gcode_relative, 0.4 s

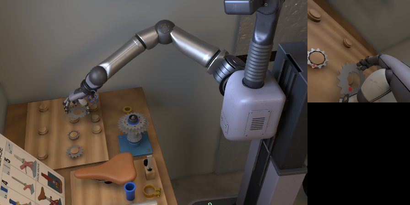R 648 -232 77, 2 0 -100, 98 -21 2, 71, tips 13 -1 104, 20 82 106, 5 82 105, -8 35 50. Base. Camera 466 861 1044, -8 -75 -65, -99 12 -1

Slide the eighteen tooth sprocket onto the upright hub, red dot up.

G91 G1 X-55.1 Y36.6 Z51.4 A0.7 B-0.3 C3.5 S55.5
